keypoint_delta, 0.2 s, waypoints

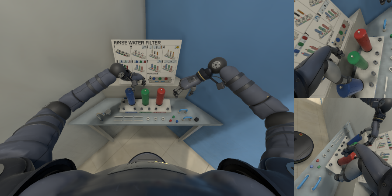R 221 480 358, 0 100 0, -100 0 -9, 70, tips 15 4 125, 23 89 126, 7 89 126, -10 41 66, -21 39 60. L -57 508 444, 0 100 0, -71 0 -71, 70, tips 15 -4 124, 24 -89 125, 6 -89 125, -10 -40 66, -22 -39 60. Base. Head 0 55. Camera 737, 0 82 57, 100 0 0

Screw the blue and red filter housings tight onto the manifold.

R441507542489500523510500475t500500500i500500500m500500500r500500500l500500500 L485497500522500489473500513t500500500i500500500m500501500r500500500l500500500 B500500500
